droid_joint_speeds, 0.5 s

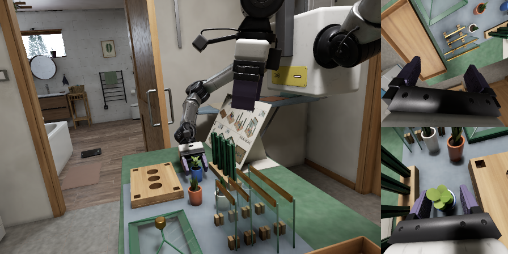R joints 61 31 -98 92 -68 25 -59, 474 9 65, 0 82 -57, 100 0 0, 62. L joints -19 135 6 116 -55 49 -9, 448 380 373, 14 -7 -99, -57 -82 -2, 94. Torso joints 419. Camera 659 798 450, -21 -94 -26, -97 24 -9

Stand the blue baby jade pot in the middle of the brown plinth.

[-0.01, 0.00, 0.00, 0.00, 0.00, 0.00, -0.01, 0.77, 0.00, 0.00, 0.00, 0.00, 0.00, 0.00, 0.00, 0.00, 0.000]
